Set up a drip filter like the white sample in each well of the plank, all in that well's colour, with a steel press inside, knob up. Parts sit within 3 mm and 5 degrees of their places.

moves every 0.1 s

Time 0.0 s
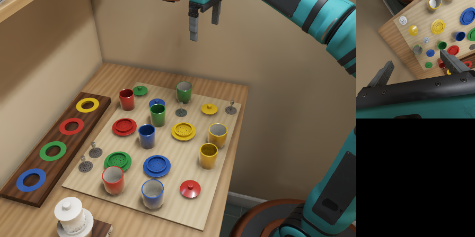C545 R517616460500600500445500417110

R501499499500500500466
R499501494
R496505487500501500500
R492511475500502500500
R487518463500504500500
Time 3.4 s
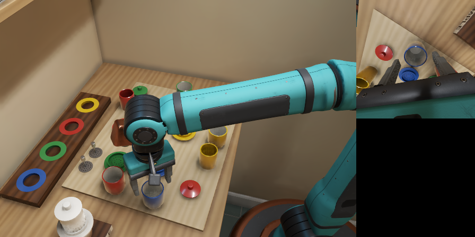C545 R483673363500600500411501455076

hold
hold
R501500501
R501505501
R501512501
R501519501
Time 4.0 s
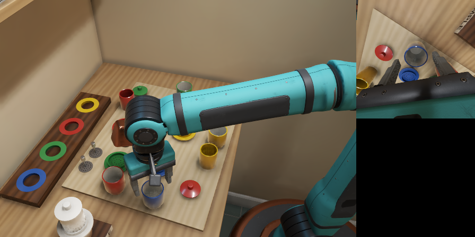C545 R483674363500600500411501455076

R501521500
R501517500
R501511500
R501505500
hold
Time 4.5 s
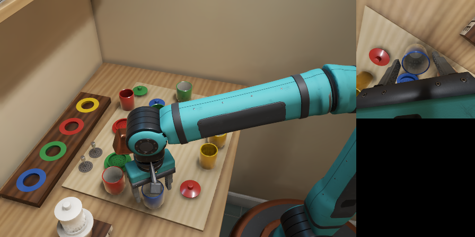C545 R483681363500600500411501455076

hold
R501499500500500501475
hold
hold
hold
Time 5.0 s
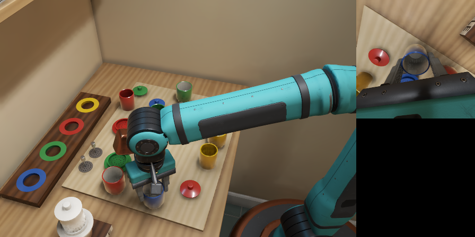C545 R483681363500600500411500455057

R501497500
R501490500500500500493
R500479500500500500504
R497462501
R491449502500501500500
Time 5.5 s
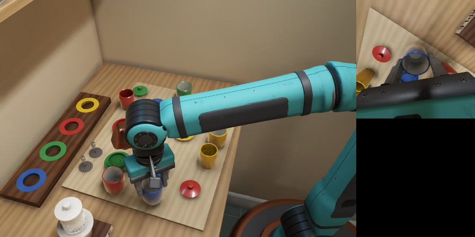C545 R482674363500600500411500455057

R479444505500503500500
R466448507500504500500
R452462509500507500500
R442477511500509500500
R436493512500511500500
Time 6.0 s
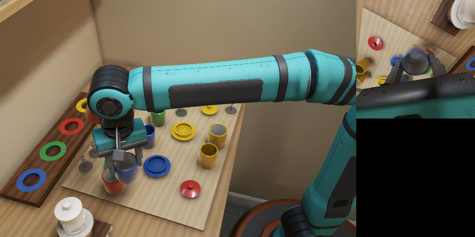C545 R464657366500600500407500463057

R434503512500512500500
R434509512500513500500
R435511512500514501500
R435512513500514501500
R435512513500514501500
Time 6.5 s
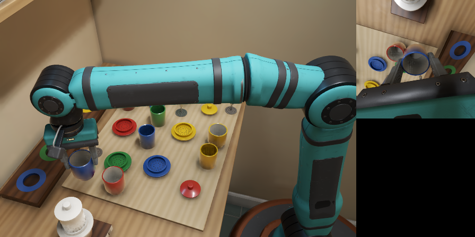C545 R436661371500600500402500482057

R435512513500514500500
R435512512500513500500
R436512512500512500500
R437513512500511501500
R442516512500509501500
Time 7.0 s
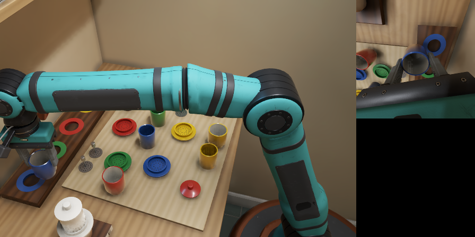C545 R408667376501600500400501500057

R449519510500507501500
R464519507
R479517504500503501500
R492510502
hold
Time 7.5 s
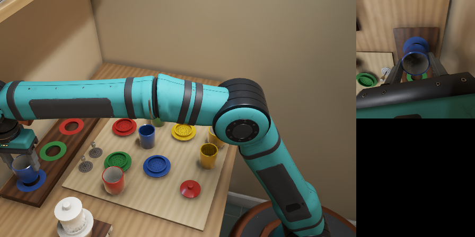C545 R395674378500600500400500506057

R500500500500500500500
hold
hold
R501502501
R501506501
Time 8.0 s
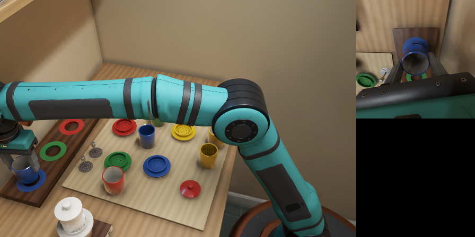C545 R395675378500600500400500506057

R501511501
R501512500
R501509500
R501505500500500500519
R502502500
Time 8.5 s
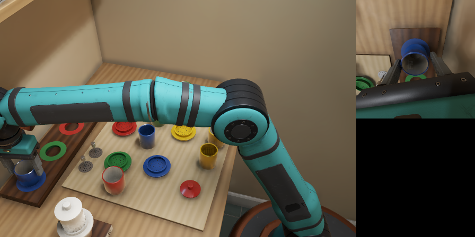C545 R395679378500600500400500506076

hold
hold
R501497500
R501489500
R501480501
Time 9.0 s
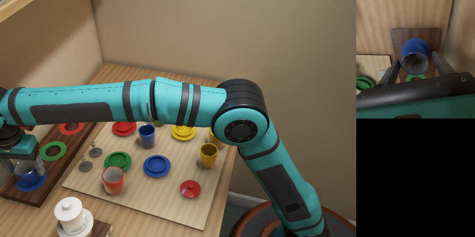C545 R395678378500600500400500506076

R505468503
R510463508
R524465519
R537473530
R549483540
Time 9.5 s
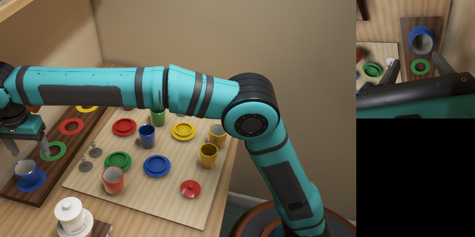C545 R403666385500600500400500506076

R554490544
R555496544
R555498544
R555500545
R555500545
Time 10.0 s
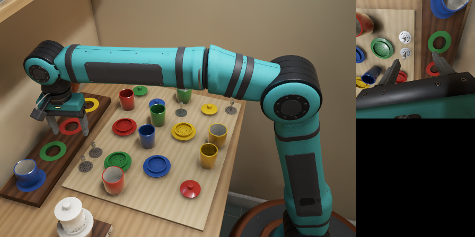C545 R425665404500600500400500506076

R555500545
R555500545
R554500545
R555500545
R555500544
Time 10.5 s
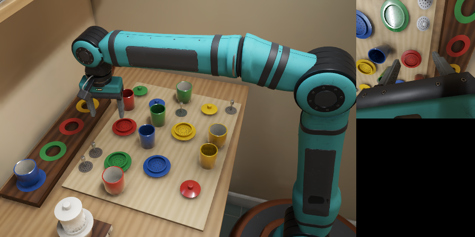C545 R445666421500600500400500506076

R555499544
R555500545
R554500545
R555500545
R554500544
